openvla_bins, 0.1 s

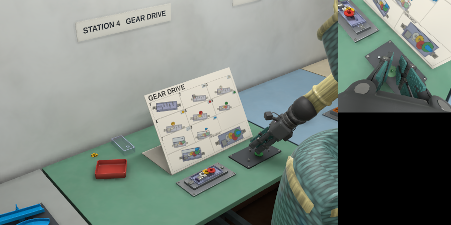R 331 122 1588, -60 59 54, 32 -44 84, 19. Camera 900, -3 -89 -46

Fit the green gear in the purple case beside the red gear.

128 129 128 128 128 128 42
